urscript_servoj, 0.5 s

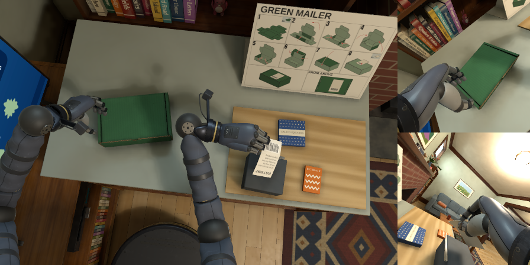R joints 39 -8 -18 73 -91 -115 67, 561 -290 341, -8 -76 -64, -5 -64 77, 0, tips 15 39 124, 16 54 125, 6 44 73, -10 40 65, -21 39 58. L joints 45 36 -27 100 54 -91 26, 572 206 306, -18 -18 -97, -97 21 14, 49, tips 15 -15 124, 21 -79 125, 4 -80 125, -12 -80 122, -27 -82 109. Torso joints 652. Base. Camera 351 -127 1214, 24 3 -97, 11 -99 0
servoj([0.6776, -0.1325, -0.3087, 1.2678, -1.5954, -2.0103, 1.1697]) # right
rq_move(255) # right
set_thumb([0.015, 0.039, 0.124]) # right
set_index([0.016, 0.054, 0.125]) # right
set_middle([0.006, 0.044, 0.073]) # right
set_ring([-0.010, 0.040, 0.065]) # right
set_little([-0.021, 0.039, 0.058]) # right
servoj([0.7820, 0.6268, -0.4752, 1.7476, 0.9352, -1.5904, 0.4492]) # left
rq_move(124) # left
set_thumb([0.015, -0.015, 0.124]) # left
set_index([0.021, -0.079, 0.125]) # left
set_middle([0.004, -0.080, 0.125]) # left
set_ring([-0.012, -0.080, 0.122]) # left
set_little([-0.027, -0.082, 0.109]) # left
set_torso([0.652])
set_base([0.000, 0.000, 0.0000])

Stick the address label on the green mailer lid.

servoj([0.5899, -0.0324, -0.5717, 1.5412, -1.4148, -1.9861, 1.0665]) # right
rq_move(254) # right
set_thumb([0.015, 0.038, 0.124]) # right
set_index([0.016, 0.053, 0.125]) # right
set_little([-0.021, 0.039, 0.059]) # right
rq_move(123) # left
set_middle([0.004, -0.079, 0.125]) # left
set_little([-0.028, -0.082, 0.109]) # left
set_base([0.000, 0.000, -0.0003])
